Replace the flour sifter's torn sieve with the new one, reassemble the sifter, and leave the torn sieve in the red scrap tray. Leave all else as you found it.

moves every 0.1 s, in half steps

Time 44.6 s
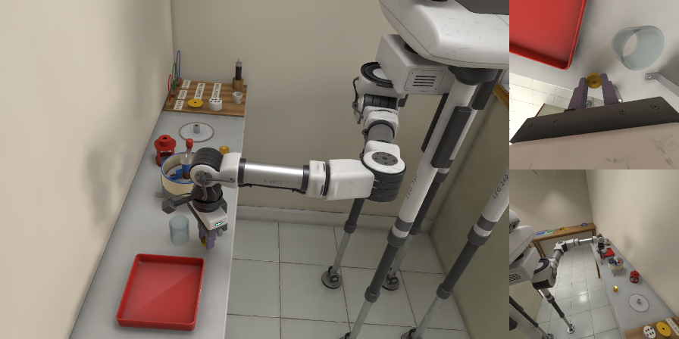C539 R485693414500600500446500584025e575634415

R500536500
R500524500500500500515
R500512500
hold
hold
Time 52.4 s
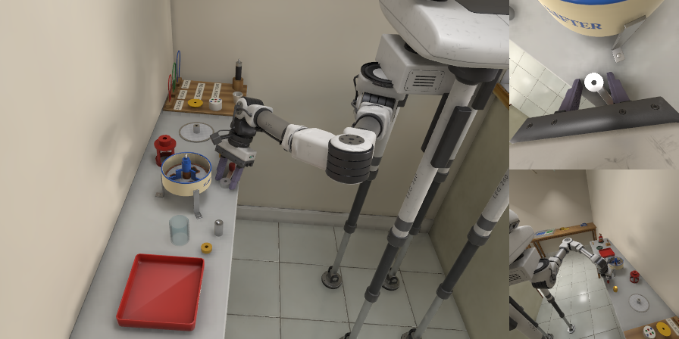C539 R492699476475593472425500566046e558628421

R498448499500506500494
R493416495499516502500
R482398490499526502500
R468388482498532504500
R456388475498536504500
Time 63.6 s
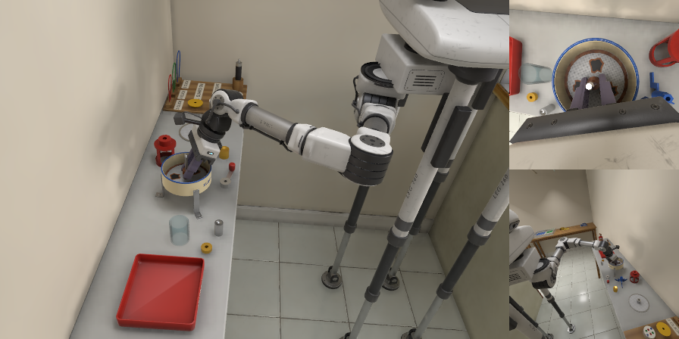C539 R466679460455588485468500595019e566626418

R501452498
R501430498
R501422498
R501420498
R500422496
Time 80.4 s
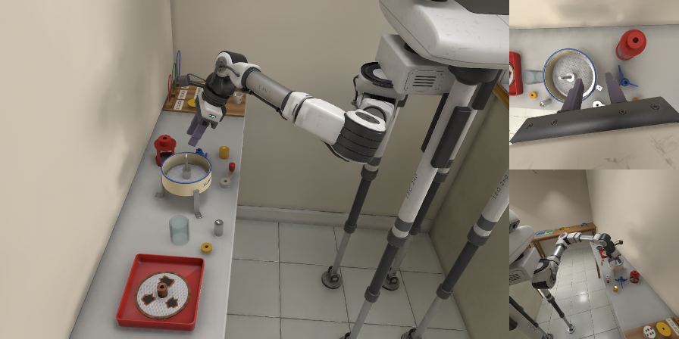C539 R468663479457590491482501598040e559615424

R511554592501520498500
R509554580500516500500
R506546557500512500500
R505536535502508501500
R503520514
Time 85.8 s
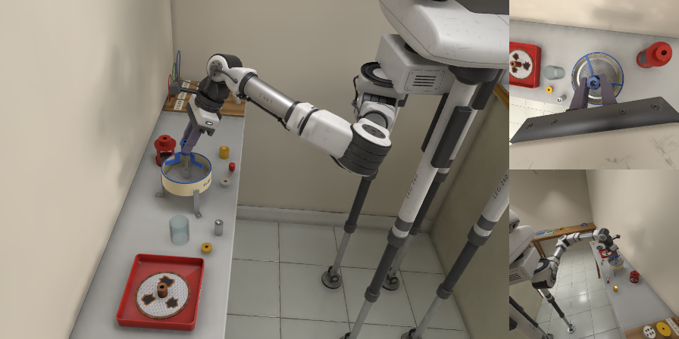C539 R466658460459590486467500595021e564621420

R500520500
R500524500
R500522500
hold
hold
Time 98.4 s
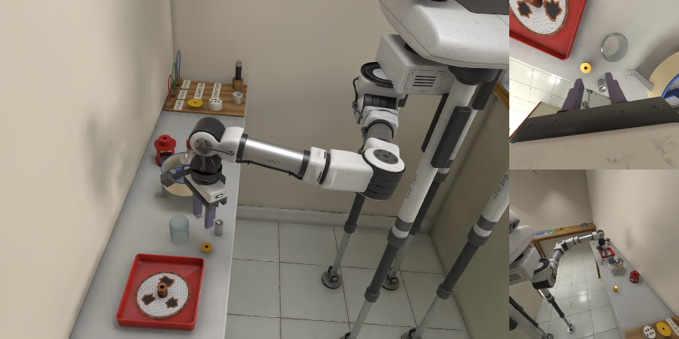C539 R483681417497600497441501581040e573632415

R516554463508514492500
R509536480504508495500
R503518493503504499500
hold
hold
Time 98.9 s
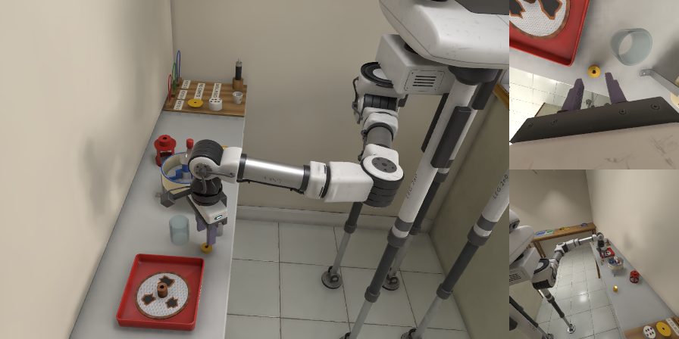C539 R485687414500600500446499584040e574637415

hold
R500516500
R500534500
R502548501
R502548501
R503540499
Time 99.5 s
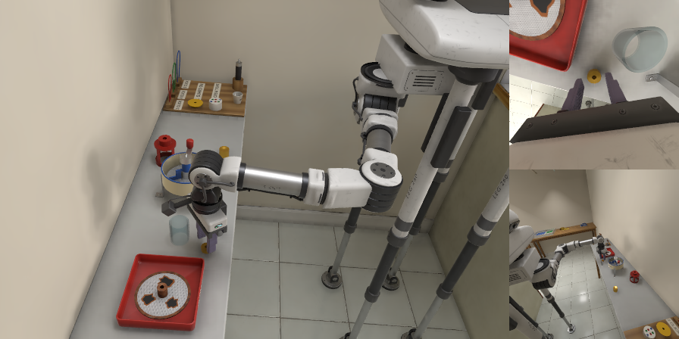C539 R485695414500600500446500584040e575640415

R500530500
hold
R500506500
Re500506500
R500500500500500500476
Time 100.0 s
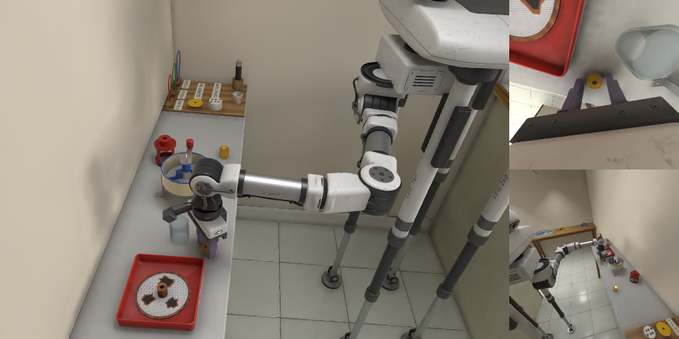C539 R485699414500600500446500584040e575643414

hold
hold
hold
hold
hold
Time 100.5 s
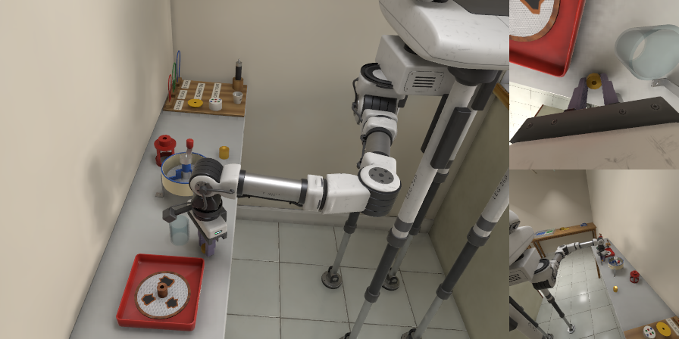C539 R485699414500600500446500584025e575643414

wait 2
R499478502
R498454506
R492426518
R485414535
R478408552
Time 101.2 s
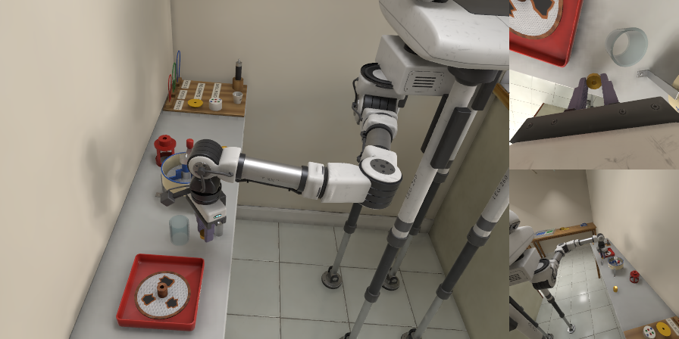C539 R484686417499600500445500584025e573637415

R474412565
R472418575
R470424581
R466430585e451440527
R464436589e447438532
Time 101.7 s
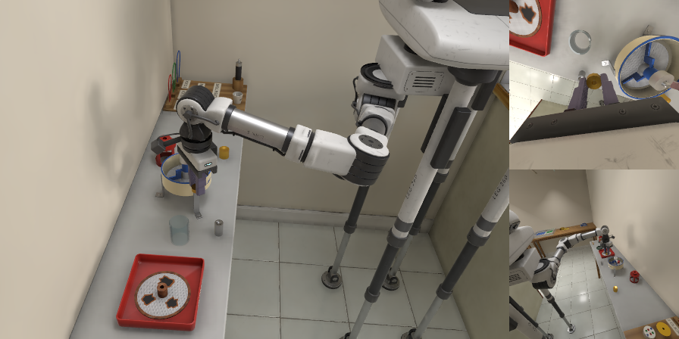C539 R476666436500600500446500584025e563624420

R463444593
R465454594500500500500
R467470584
R473488569
R484508543
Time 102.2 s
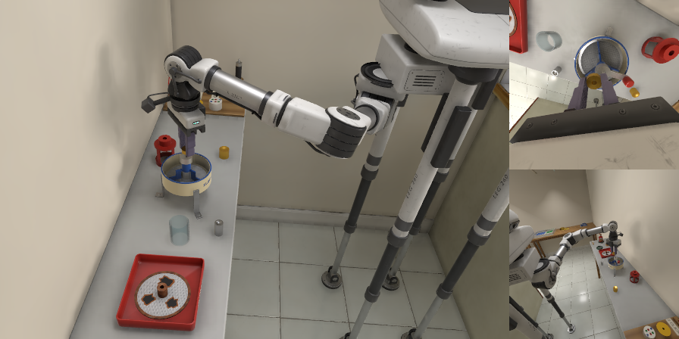C539 R468656457500600500445500584025e551616428

R491518522
R498516506
R499508502
hold
hold
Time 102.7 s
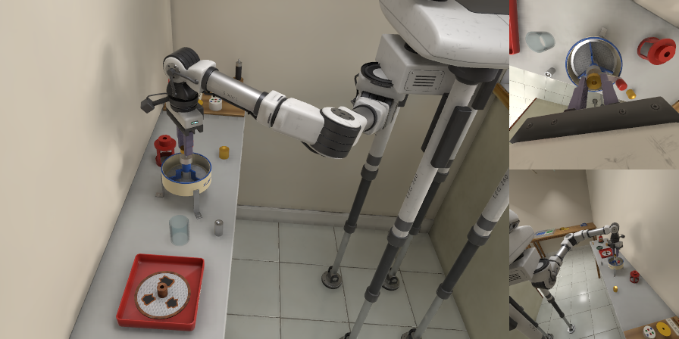C539 R467659460500600500445500584025e549617429

hold
R500500500
R498504499
R497508501
R497512501
R500512500
R500514500
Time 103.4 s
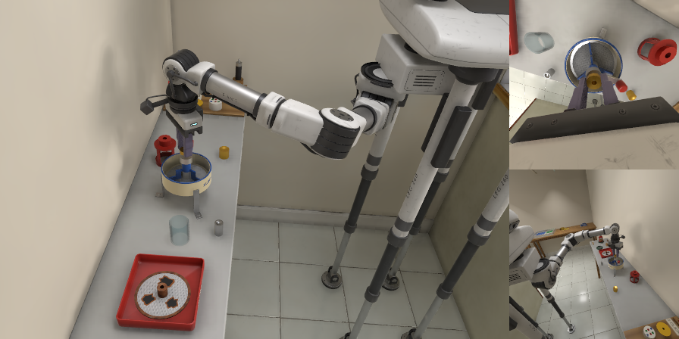C539 R466660460499600500445500584025e549618429

R500518500
R500500500
hold
hold
hold
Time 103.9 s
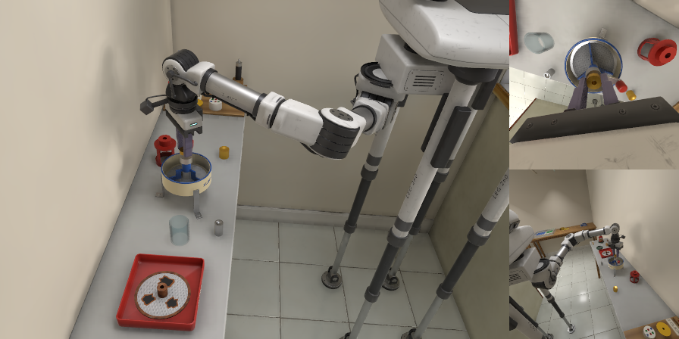C539 R466660460500600500445500584025e549617429

hold
hold
R500502500
R500504500
hold
R500506500
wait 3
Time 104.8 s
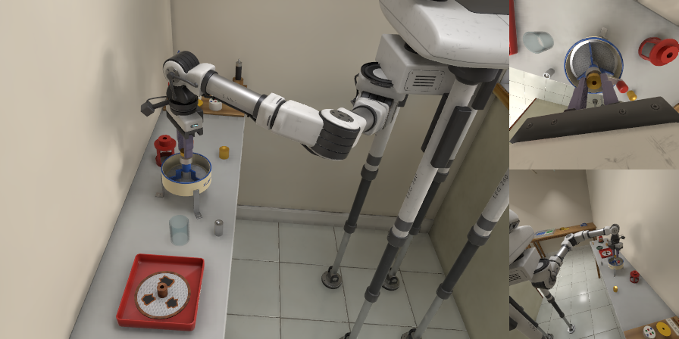C539 R467661460500600500446500584025e549618428

R498502499
R498504499
R498506499500500500500
R498506499
R498506499
hold
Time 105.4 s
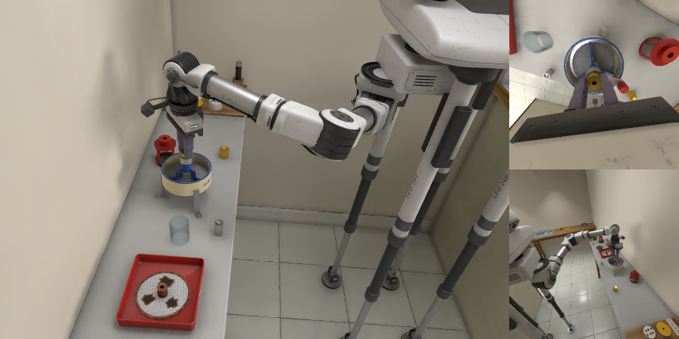C539 R467662460500600500446500584025e549618428

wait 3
R500506500
hold
R500504500
hold
R498506499
R499506502
hold
R502504501
hold
R501506498
hold
R501504498
R499504497
R497506497
R496506498
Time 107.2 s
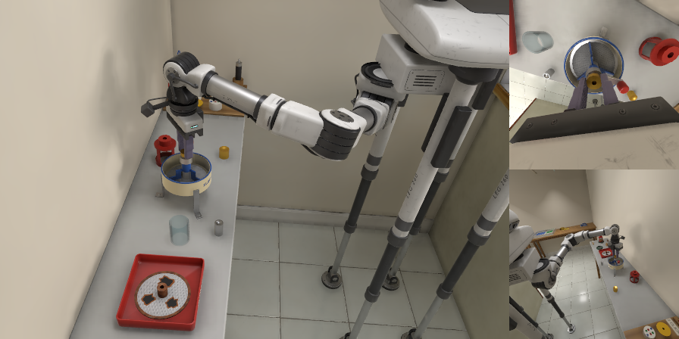C539 R467662460500600500446500584025e549618428

hold
R496506500
hold
R495506502
R497506503
hold
R498504504
R501506503500502500500
hold
R502504501
hold
R503506499
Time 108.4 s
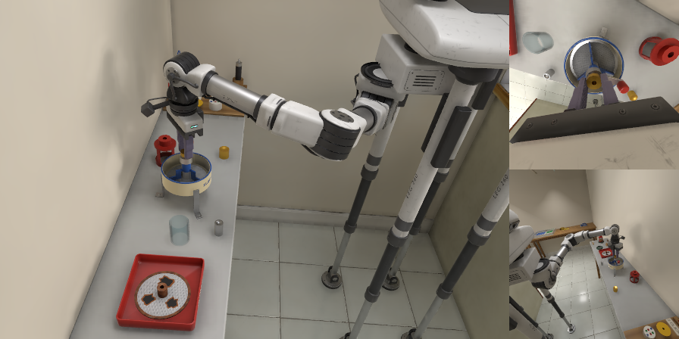C539 R467662460500600500446500584025e549618428

R504506502
hold
R505504498
R506504496
R506506496
R500500500500500500500
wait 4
R501500498500542500500
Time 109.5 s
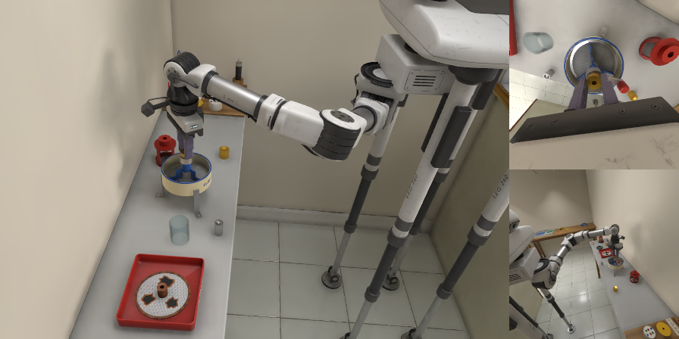C539 R467662460499600500447500585025e549618428

R501500498500586500500
R501500498500610500500
R501500498500612500500
R501500498501612503500
R501500498501612503500e504492500
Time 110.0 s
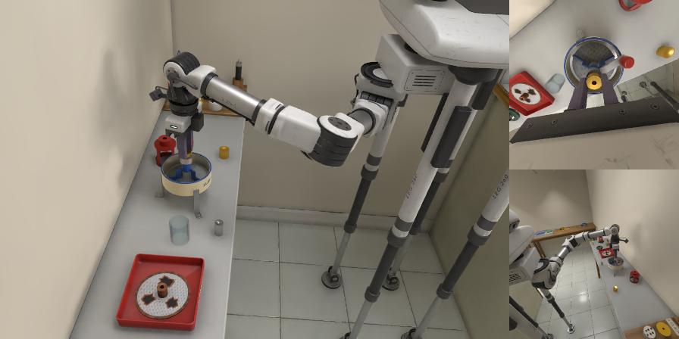C539 R467662460499600500538500593025e548622428

R501500498500610500500
R501500498500610500500
R501500498500612500500
R501500498499612502500e504490500
R502500496499612502500
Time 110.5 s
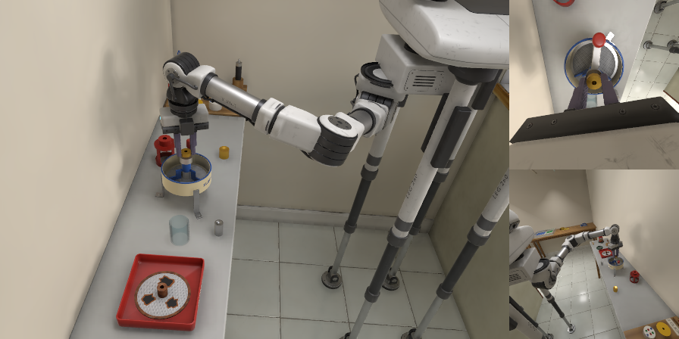C539 R467662460500600501598500522025e548621428

R502500496499612502500
R502502496500612500500
R502502496499610502500e502492501
R502502496499610502500e506482501
R502502496499612502500
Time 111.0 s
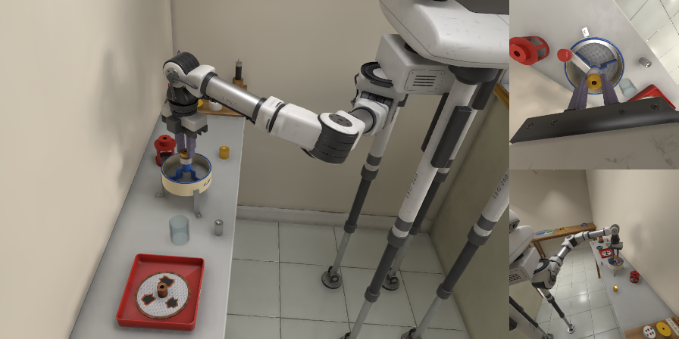C539 R467662460500600500573500432025e549620428

R502502496500612500500
R502502496500604500500
R502502496500568500500
R502502496500530500500
hold
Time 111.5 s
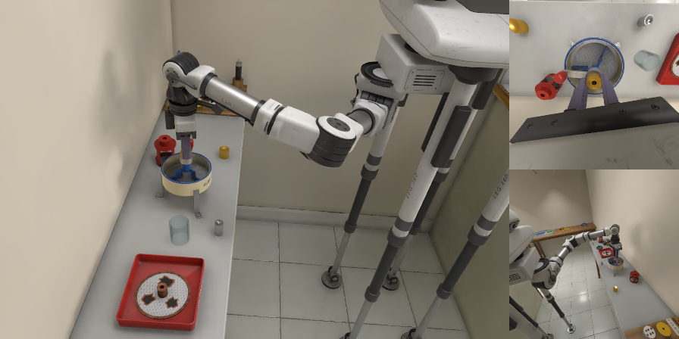C539 R467662460501600500521500402025e548622428

hold
R500500500500500500500
hold
hold
hold
R500500500500500500500
hold
hold
hold
R500500500500500500511
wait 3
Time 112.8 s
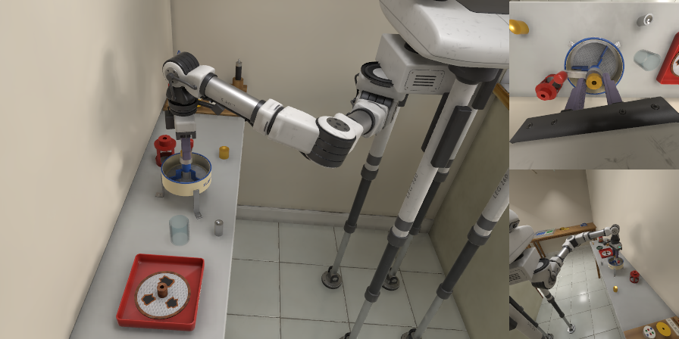C539 R467662460501600500521500402036e548622428

hold
hold
hold
R500500500500468500500
R501502498500424500500
R501502498500390500500
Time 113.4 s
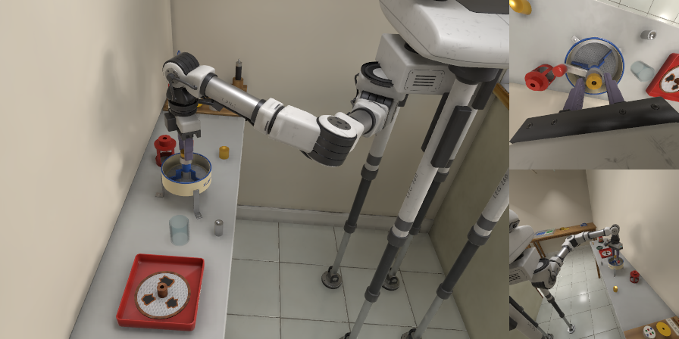C539 R467662460501600500551500414036e548622428

R501500498500380500500
R500500500500380500500
R500500500501380498500
R500500500501380498500
R500498500500380500500
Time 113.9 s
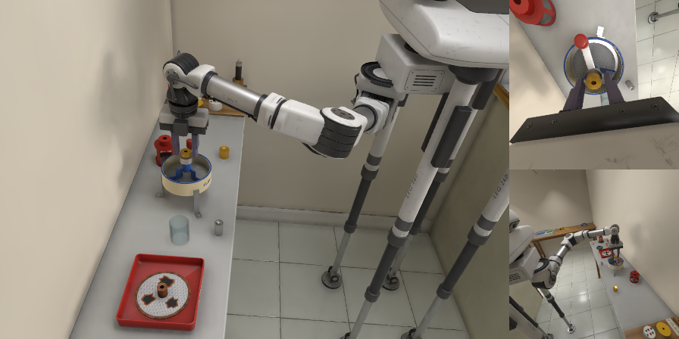C539 R467662460500600501600500501036e550617428

R500498500500380500500
R500500500500378500500
R500500500501378498500
R500500500501380498500
R500500500501380498500
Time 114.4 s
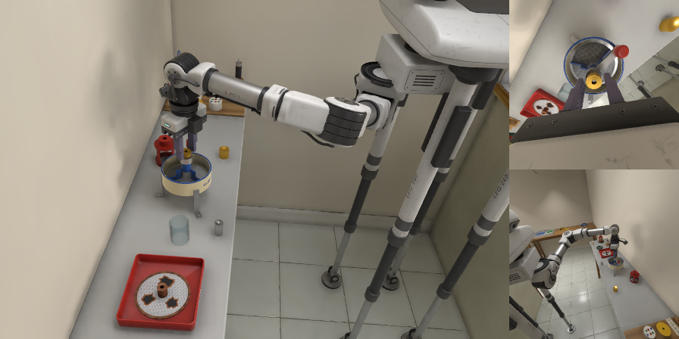C539 R467662460500600501549500587036e551611430

R500500500498380499500e502498501
R500500500498380499500
R500500500500380500500e499506497
R500498500500380500500e499504497
R500500500501380498500
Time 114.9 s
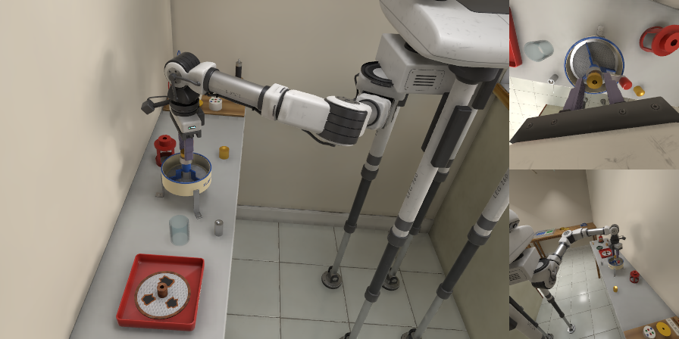C539 R467662460499600500449500586036e551610430

R500500500501380498500e499496502
R500500500500378500500e500500500
R500500500498378499500
R500500500499380497500e497504501
R500498500500410500500
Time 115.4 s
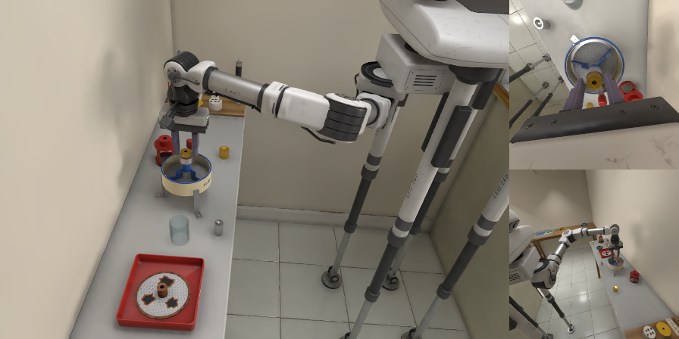C539 R467662460500600499400500500036e551609430

R501502498500454500500e500512496
hold
R500500500500498500480
R500500500500500500500
R500500500
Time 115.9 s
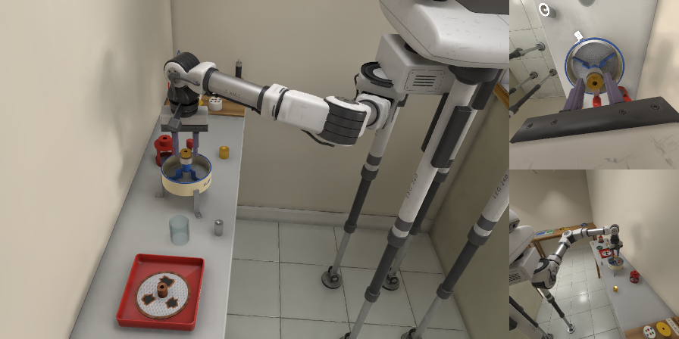C539 R467662460500600499401500489032e551610430

hold
hold
hold
hold
R502500501500530500500
R502500501500574500500
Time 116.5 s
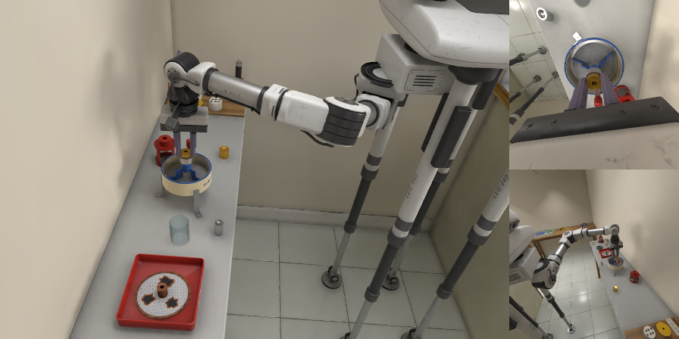C539 R467662460500600499400500502025e551611430

R502500501500608500500
R502500501500620500500
R502500501502622501500
R502500501502622501500
R502500501502622501500
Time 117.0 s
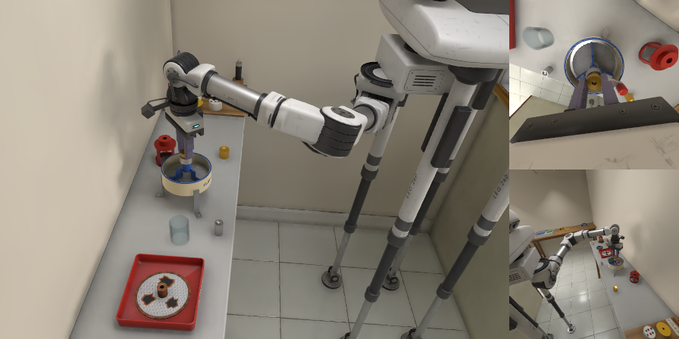C539 R467662460500600500449500586025e550616429

R503500499502622501500
R503500499502622501500
R503500499502622501500
R503500499502622501500
R503500499502622501500e503498499
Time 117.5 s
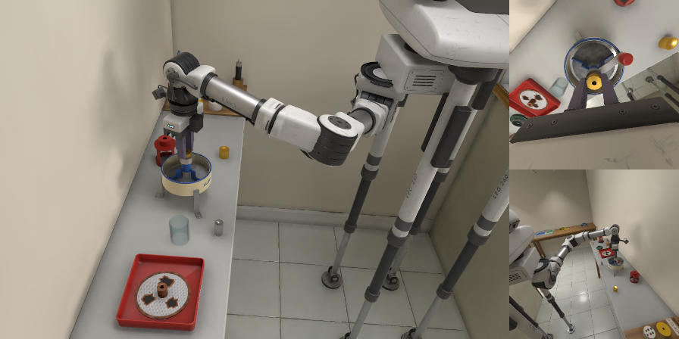C539 R467662460500600500549500587025e548621428

R503500497502622501500
R503500497500622500500
R503500497500622500500
R503500497500622500500e502492501
R502500496499622502500e506484501
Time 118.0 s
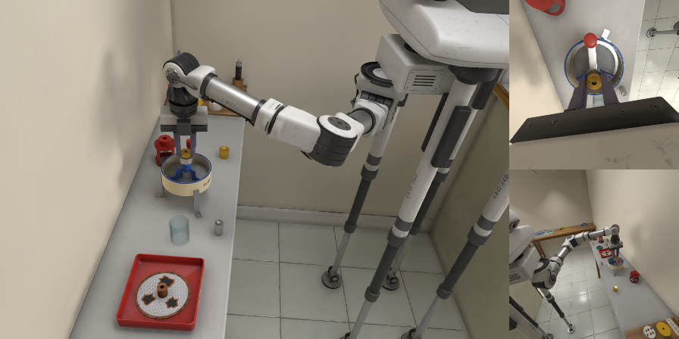C539 R467662461500600501600500501025e548622428

R502500496499622502500
R502500496499622502500
R502500496500622500500e502494501
R502500496499622502500
R502500496499620502500e503498499
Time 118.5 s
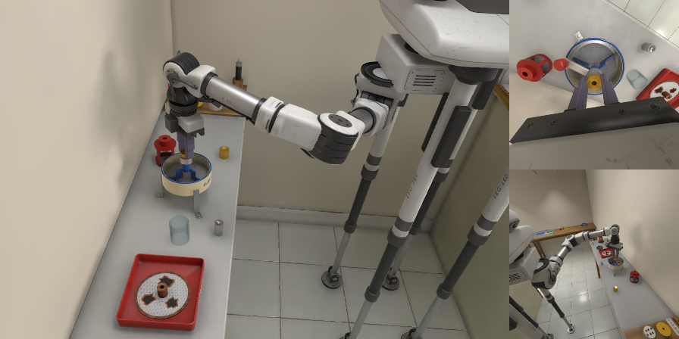C539 R467662460500600500551500414025e549620428

R501500498500592500500
R501500498500548500500
hold
hold
R501500498500500500511
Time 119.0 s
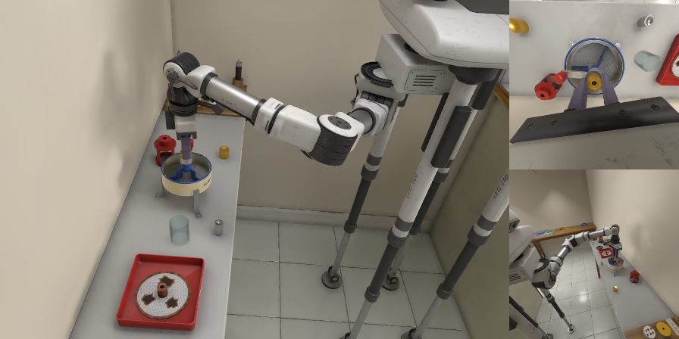C539 R467662460501600500522500403025e548621428

hold
hold
hold
hold
R500500500500472500500
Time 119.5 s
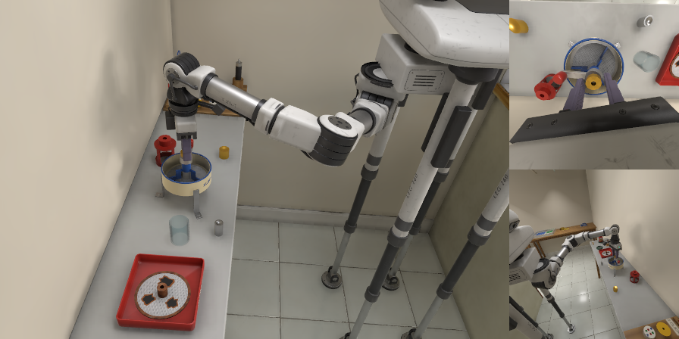C539 R467662460501600500523500403036e548621428

R500500500500426500500
R500500500500392500500
R499500502500382500500
R500500500501380498500
R498500499501380498500
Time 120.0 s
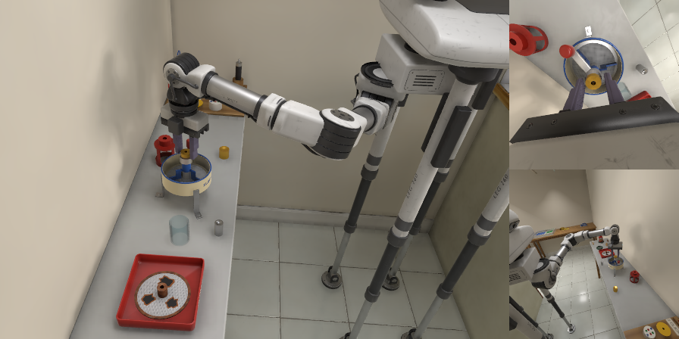C539 R467662460501600500592499461036e549618428

R498500499500378500500
R500500500500380500500
R502500501500380500500
R500500500501380498500
R500500500501378498500
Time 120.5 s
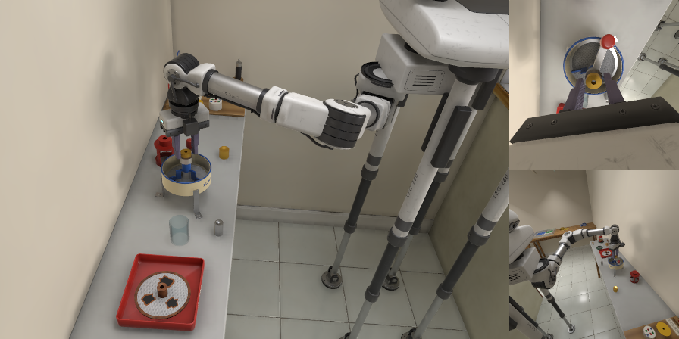C539 R467662460500600501580499560036e551612429

R500498500500380500500e505484504
R500498500498380499500e502496501
R500500500500380500500
R500500500501380498500e498504499
R500500500501380498500e500502500
